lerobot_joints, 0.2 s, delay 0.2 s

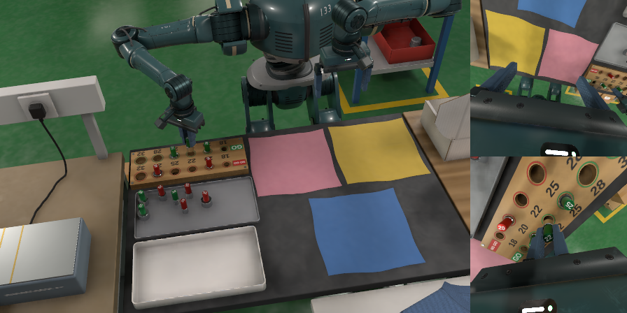R joints 116 103 -121 134 -98 90 -109, 269 -393 78, -1 0 -100, -63 -77 1, 16. L joints 119 17 -91 89 -62 98 -107, 416 22 315, 0 0 -100, 0 -100 0, 110. Torso joints 369. Base. Camera 1358 -334 1097, -70 5 -72, 15 99 -7
{"right_j1.pos": 116.0, "right_j2.pos": 103.2, "right_j3.pos": -121.4, "right_j4.pos": 133.7, "right_j5.pos": -98.1, "right_j6.pos": 90.1, "right_j7.pos": -108.7, "right_grip.pos": 15, "left_j1.pos": 119.2, "left_j2.pos": 17.1, "left_j3.pos": -90.8, "left_j4.pos": 88.6, "left_j5.pos": -62.1, "left_j6.pos": 98.1, "left_j7.pos": -106.7, "left_grip.pos": 100, "t1.pos": 368.9, "forward.pos": 0.0, "left.pos": 0.0, "turn_left.pos": 0.0}

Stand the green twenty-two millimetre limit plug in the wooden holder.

{"right_j1.pos": 114.7, "right_j2.pos": 103.0, "right_j3.pos": -122.4, "right_j4.pos": 133.4, "right_j5.pos": -99.5, "right_j6.pos": 88.1, "right_j7.pos": -108.6, "right_grip.pos": 9, "left_j1.pos": 119.1, "left_j2.pos": 17.1, "left_j3.pos": -90.8, "left_j4.pos": 88.6, "left_j5.pos": -62.2, "left_j6.pos": 98.1, "left_j7.pos": -106.7, "left_grip.pos": 100, "t1.pos": 368.9, "forward.pos": -0.1, "left.pos": -0.1, "turn_left.pos": 0.0}
